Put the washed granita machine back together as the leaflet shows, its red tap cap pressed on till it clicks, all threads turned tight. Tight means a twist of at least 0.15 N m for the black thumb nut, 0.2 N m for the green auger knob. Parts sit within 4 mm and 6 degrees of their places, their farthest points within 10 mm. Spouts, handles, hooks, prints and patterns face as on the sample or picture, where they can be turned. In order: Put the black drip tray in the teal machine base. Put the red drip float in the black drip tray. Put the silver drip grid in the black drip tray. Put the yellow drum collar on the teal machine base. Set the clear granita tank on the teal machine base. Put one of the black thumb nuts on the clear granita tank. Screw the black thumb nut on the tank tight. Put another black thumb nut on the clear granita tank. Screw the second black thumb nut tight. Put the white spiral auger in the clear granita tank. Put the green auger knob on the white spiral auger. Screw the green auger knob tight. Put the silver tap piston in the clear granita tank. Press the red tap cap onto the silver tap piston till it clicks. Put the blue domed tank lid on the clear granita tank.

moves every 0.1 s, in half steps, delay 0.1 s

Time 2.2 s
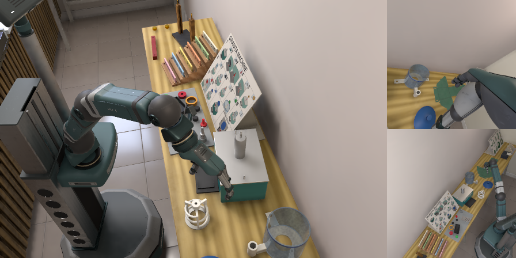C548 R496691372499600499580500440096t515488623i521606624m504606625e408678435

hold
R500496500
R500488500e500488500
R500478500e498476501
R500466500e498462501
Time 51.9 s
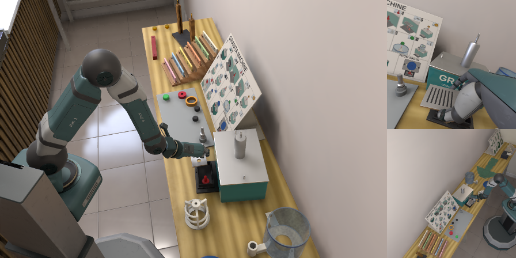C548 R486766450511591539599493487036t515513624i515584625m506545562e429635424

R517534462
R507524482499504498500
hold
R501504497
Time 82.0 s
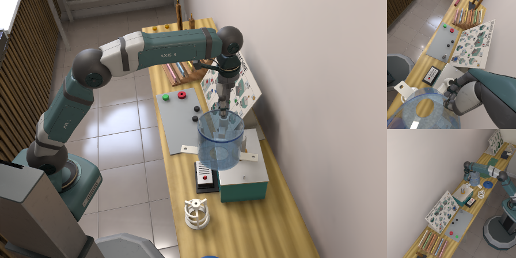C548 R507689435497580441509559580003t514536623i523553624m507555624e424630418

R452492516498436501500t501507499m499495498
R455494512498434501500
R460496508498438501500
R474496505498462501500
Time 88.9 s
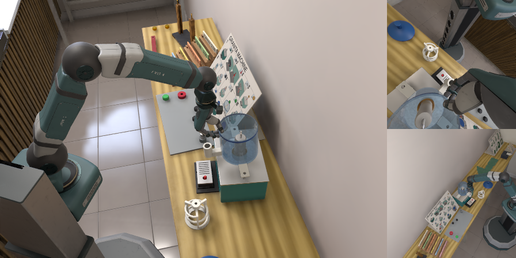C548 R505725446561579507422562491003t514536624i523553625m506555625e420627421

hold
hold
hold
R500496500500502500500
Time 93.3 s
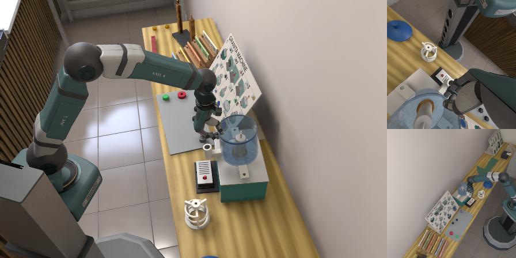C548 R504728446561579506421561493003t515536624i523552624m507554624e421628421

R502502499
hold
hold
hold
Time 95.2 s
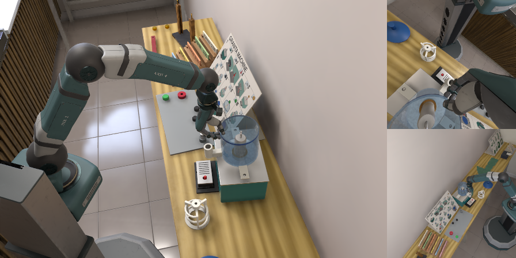C548 R506727445561579503421562497004t515536624i523553625m506555624e422629421

R509504501
R506510499
R506516499
R506520499499502498500
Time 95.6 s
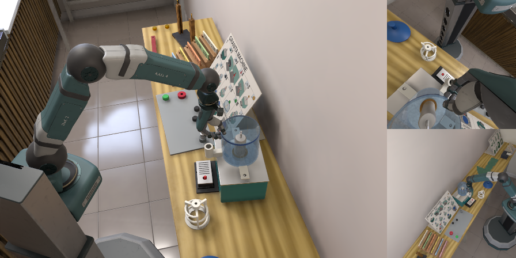C548 R507728445562579503421562497004t514535624i523552624m506555623e423629422

R509522501
R509522501
R509518501
R506514499
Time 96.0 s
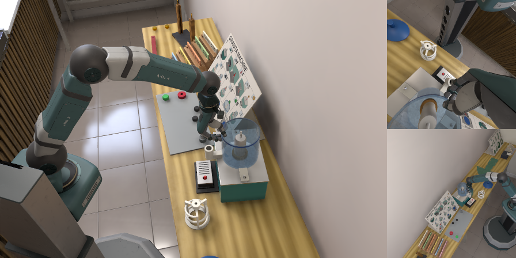C548 R507731445562579502421562498004t514534624i523552624m506554623e424630422

R504514500t500511497i501500500m500497500
R504512500
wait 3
R502504499i499501500m500499501
R500502500500500500500t500509497i499500500
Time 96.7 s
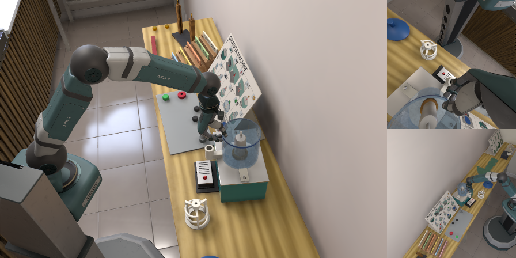C548 R507731445562578502422562498005t514532625i524551624m506553623e424631422

R500502500t500503499i500499500m500499500
Rt500498500i501500500m500500499
Rt500496500i501503500m500503499
Rt500495500i501505500m500505500
Rt500493500i502514501m500510501
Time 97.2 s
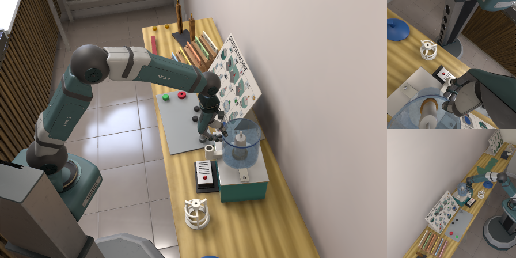C548 R507731445562579502421562498008t514531624i524552624m506554623e424630422

Rt501497500i500512501m500509502
hold
Rt501502500m500503501
hold
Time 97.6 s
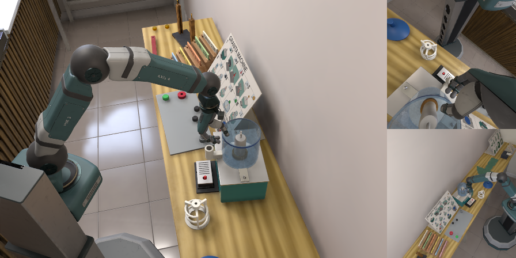C548 R507731445562578502422562498024t515527624i524566625m506565625e424630422

Rt500501500m500501500
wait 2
R500494500
R500488500
R500474500
R498460501t500494500i500506500m500506500
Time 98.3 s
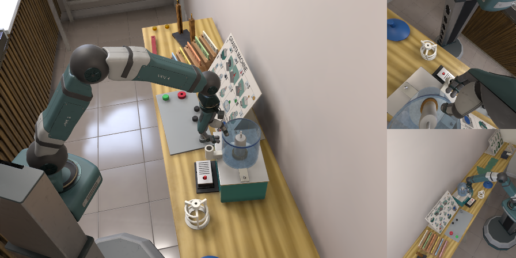C548 R507730445562579502422562498024t515527624i524566625m506566625e423630422

R497442508500506500500t500493500i500507500m500507500
R492438523503518497500
R485466547505536491500
R479502568511554489500t500506500i500496500m500496500
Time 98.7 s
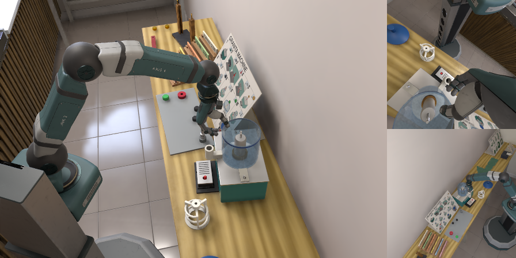C548 R506718448563577498423563506037t515521624i524572625m506572625e418627422

R476526577514562487500
R475534580517564488500
R475540580520566491500t500501500i499500500m500500501
R475544580523566492500t500502499i499500500m500499500
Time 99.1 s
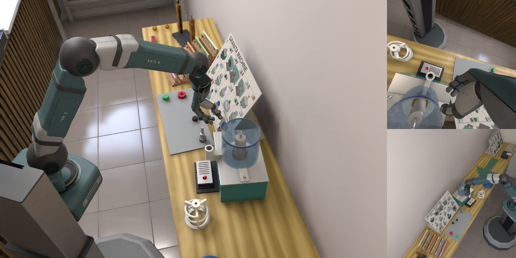C548 R502723463564573477439566543027t515527624i524568625m506568625e417628428

R477546579524566494500t500500499i500501500m500501500
R479546578526564495500t500496500i500503500m500503500
R478548577527564497500t500493500i500504500m500505500
R477548575529564501500t500494501
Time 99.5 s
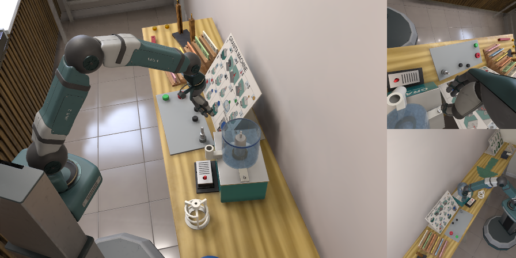C548 R497731476554576464466559573028t515527624i524570625m506569625e418630433

R479550574531562502500
R481550573534562503500
R480552571535562505500
R481554567535560507500
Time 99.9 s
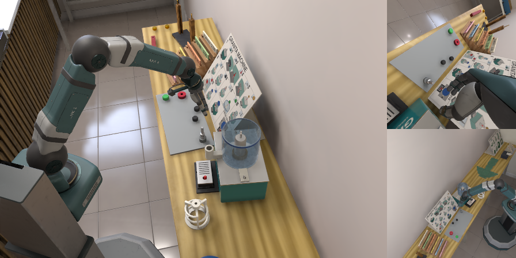C548 R493742491535585461503541591038t515521625i524573625m506573625e420635440

R481554567536558508500
R482556564537558510500
R481558562538558512500
R480562561539556514500
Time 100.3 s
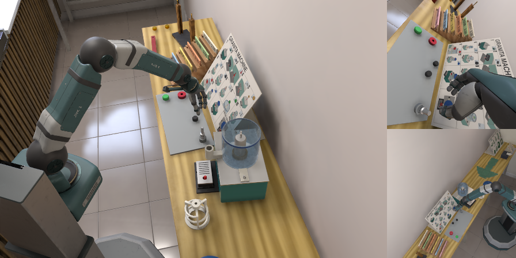C548 R489753504514595473540519589038t515521625i524573625m506573625e422640446

R481566558539554514500
R482570555539550516500
R485568546534542514500
R487560536526532511500
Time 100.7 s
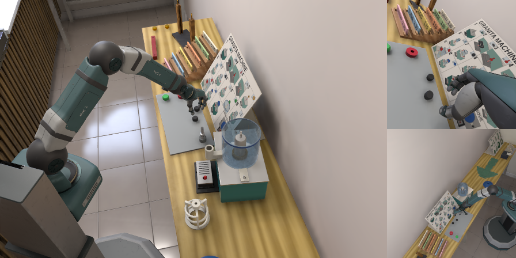C548 R484766517498600497571504570038t515521625i524573625m506573625e425649453

R493544520516518506500
R497528508508508503500
hold
R498504501
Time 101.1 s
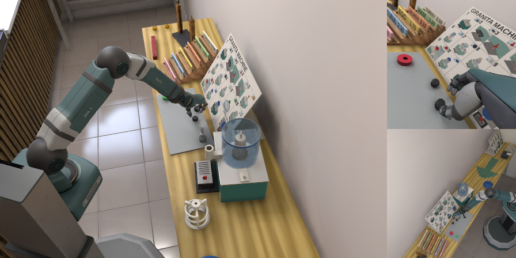C548 R482776523492599511581500559038t515521625i524573625m506573625e427656458

hold
R500500500
hold
hold
R500512500
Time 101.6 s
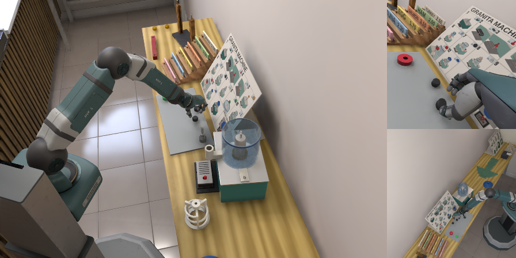C548 R482777523493599511581500559038t515521625i524573625m506573625e427656458

R497526499
R497538499
R498538501
R500528500
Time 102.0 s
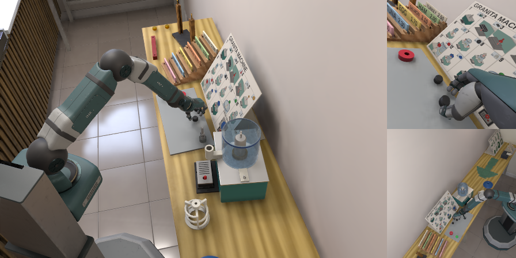C548 R482782523492599511581500559038t515521625i524573625m506573625e428659459

R500518500
hold
hold
hold
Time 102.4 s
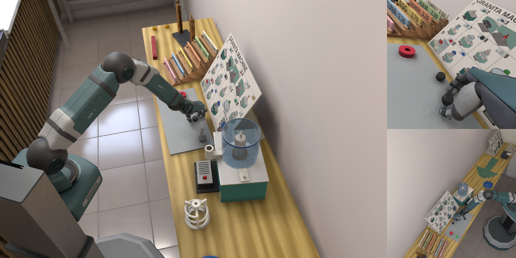C548 R482785523492599511581500559038t515521625i524573625m506573625e429662460

Rt500507500i500496500m500495500
hold
Rt500507500i500496500m500495500
Rt500506500i500496500m500495500
Rt500505500i500496500m500495500
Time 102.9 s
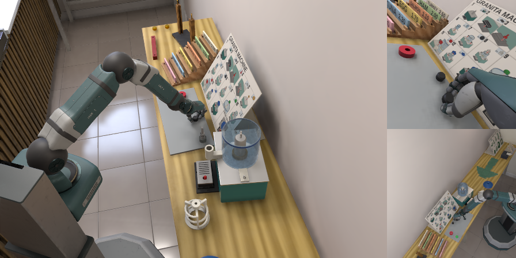C548 R482785523492599511581500559027t515527625i524569625m506568625e429662460

Rt500505500i500496500m500495500
Rt500501499i500501500m500499500
Rt500506498i500499500m500498499
Rt501512497i500496499m500496498
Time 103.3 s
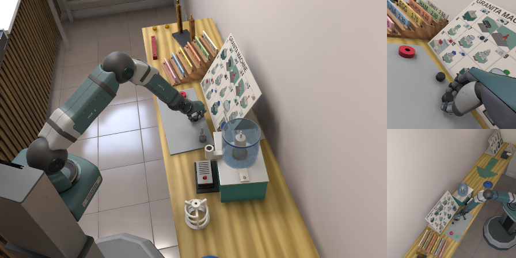C548 R482785523492599511581500559023t515529625i524567625m506566626e429662460

Rt501514496i499494498m500494497
Ri499494498
Rt501513496i499493498m500493497
hold
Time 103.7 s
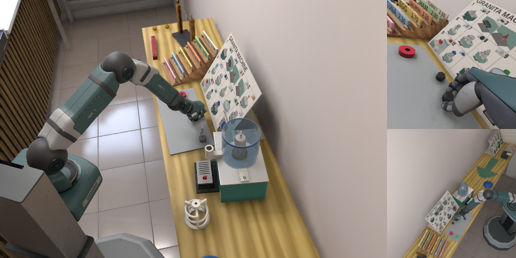C548 R482785523492599511581500559020t516531624i524567625m507565625e429662460

hold
R500494500
R500488500
R498474496
R495460489
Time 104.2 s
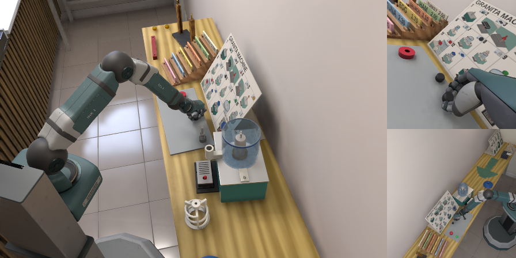C548 R482784523492599511581500559020t516531624i524567625m507565625e429661460

R486446473500502500500
R479440455
R473434437500504500500
R471432427498506501500
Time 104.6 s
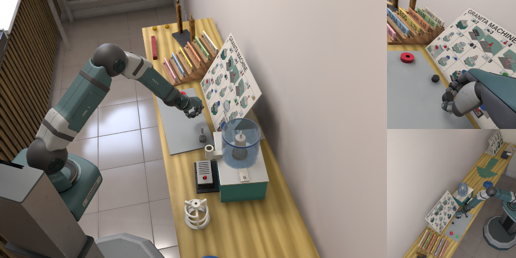C548 R478771514493599511582499557020t516531624i524567625m507565625e424648453

R470430419499508503500
R472430414499510503500
R476432412500510500500
R479434411500510500500
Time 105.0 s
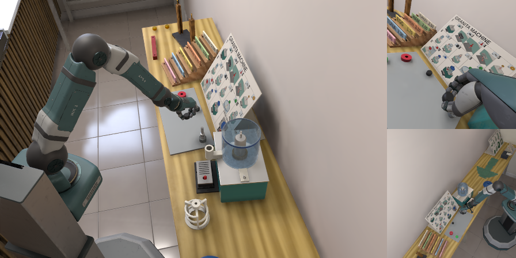C548 R473758499493599512585499552020t516531624i524567625m507565625e418636444

R485432409498514501500
R491432406499516503500
R498432403498518501500
R506432402498520501500
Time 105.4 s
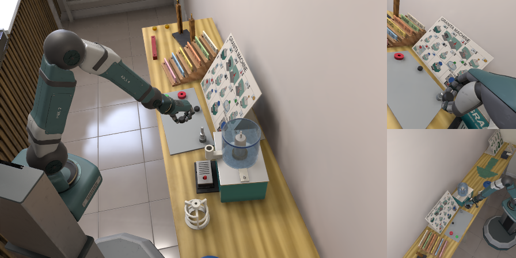C548 R470743478495599513591499542020t516531624i524567625m507565625e405621425

R516430395498522501500
R527428391498526501500
R542430389498528501500
R555434390498530501500
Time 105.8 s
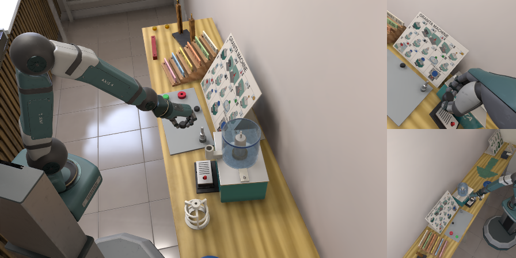C548 R473730460497599514596499528020t516531624i524567625m507565625e395616415

R574440393498530501500
R588450395498530501500
R604464402500528500500
R611480409499526498500
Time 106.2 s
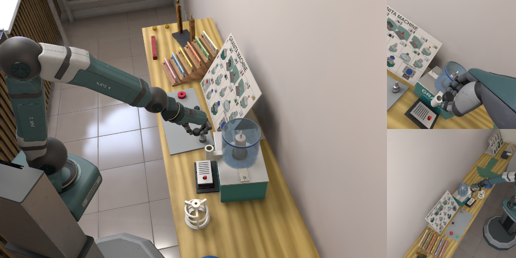C548 R488719440499599514600500508020t516531624i524567625m507565625e391615409

R613500419499520498500
R612518431497516499500
R602542444500514500500
R591562455499510498500
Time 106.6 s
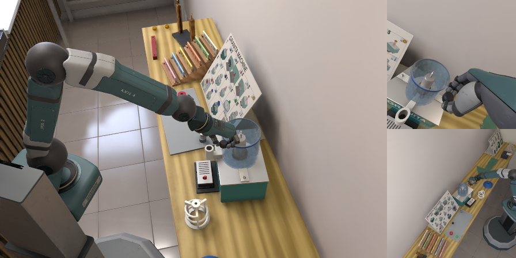C548 R513721425500599514600501493020t516531624i524567625m507565625e410621408

R575582466499506498500
R557594476499504498500
R537594484
R522584491499502498500
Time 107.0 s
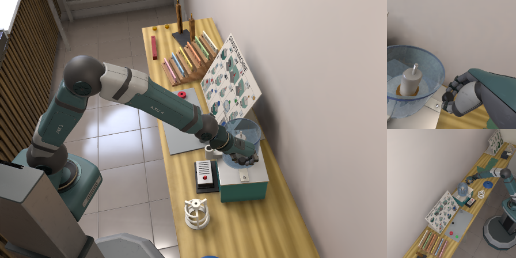C548 R525739420501599513599500489020t516531624i524567625m507565625e427631408

R508560494
R503534497
R499514498
R500506500
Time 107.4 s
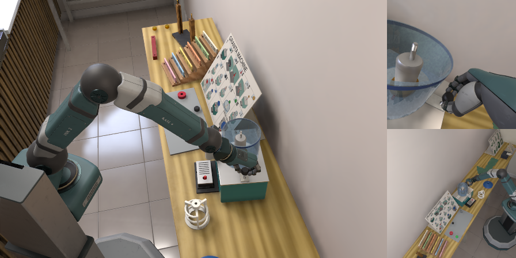C548 R526747419501599513599500489020t516531624i524567625m507565625e432635408

hold
hold
R500498500
hold
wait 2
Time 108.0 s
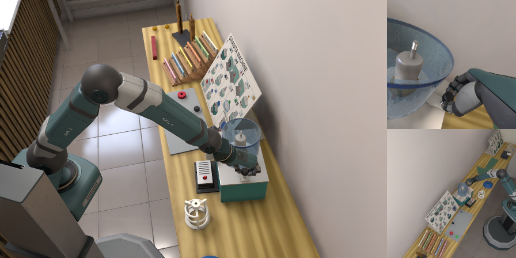C548 R526747419502599513599500489020t516531624i524567625m507565625e432635408

R497506499502502499500
R497512497501502497500
R497518497
R497520499
R500516500
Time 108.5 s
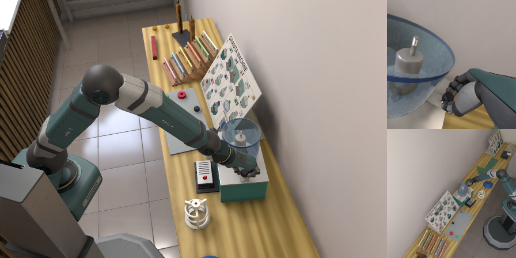C548 R526750419503599514599499488020t516531624i524567625m507565625e434636408

R500510500
hold
hold
hold
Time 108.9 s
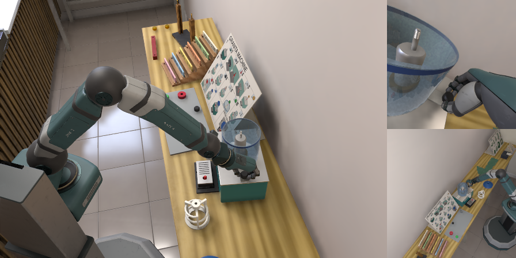C548 R526752419503599513599499488020t516532624i524567625m507565625e434637408

R500504500
R500508500t500509498i499495499m500495499
Rt500503500i500498500m500498500
Rt500499500i500501500m500501500
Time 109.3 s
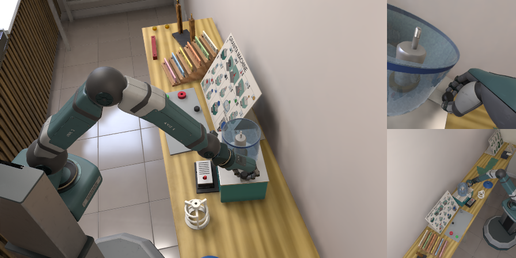C548 R526753419503599513599499488020t516531624i524567625m507565625e435637408

Rt500497500i500503500m500504500
Rt500495500i500505500m500505500
Rt499492500i500506500m500506500
Ri500504500m500503500
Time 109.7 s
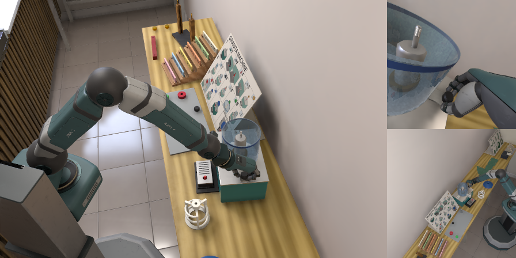C548 R526753419503599513599499488028t516527625i524571625m507570625e435637408

Rt500496500i500499500
Ri500498500
hold
hold
R513498501499500503500
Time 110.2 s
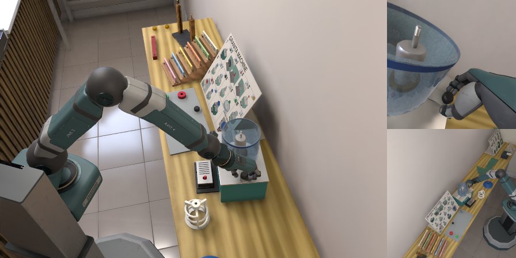C548 R526753419503599513599499488035t515522625i524571625m507572625e435637408

R524496501498498505500
R522498500
R509498501
Rt500504499
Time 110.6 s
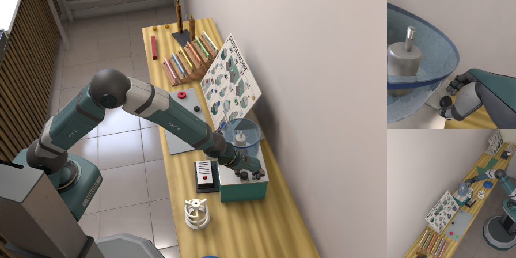C548 R529752419500599513599501489038t515518625i524571625m507572625e437639408

Rt500505499
Rt500506499
hold
Rt501507499
Rt501508499
R503498501
R508498509500498500500t501509499
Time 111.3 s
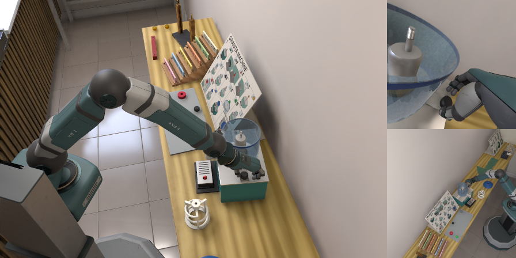C548 R529753419500599513599501489038t515519625i524571625m507572625e436639408

R514498518
R522498517499498498500t501510498
R527498508t501511498
R527498497t499512498
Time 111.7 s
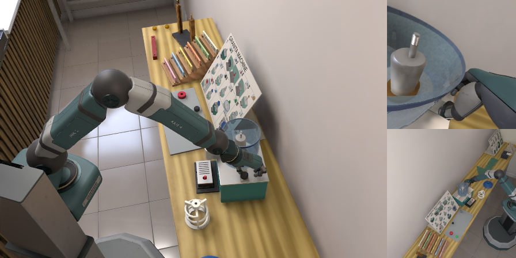C548 R531753422500599512600501491038t518519625i524571625m507572625e438640409

R526498489500502500500t496511498
R519498479500504500500t493508498
R508500473500504500500t492502499
R498502475500504500500t493498500
